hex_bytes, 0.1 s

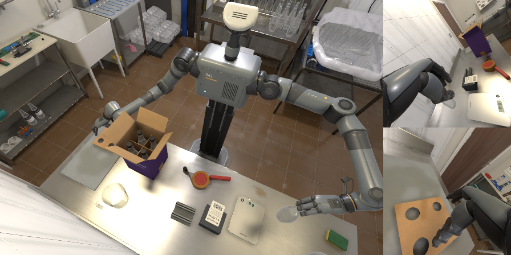R -533 1090 697, -1 100 -1, -97 -1 -25, 96, tips 17 -13 122, 29 107 123, 6 107 124, -13 41 66. L 501 816 174, -37 93 -2, 93 37 7, 20, tips 17 -28 124, 25 -65 125, 6 -65 125, -14 -66 121. Base. Camera 1195, 4 83 56, 100 -4 0

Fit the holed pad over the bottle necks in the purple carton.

8008008008008008000008008008008008008008007A1804800800800800800800800800800C9B800800800800800800800800800800800800800800800
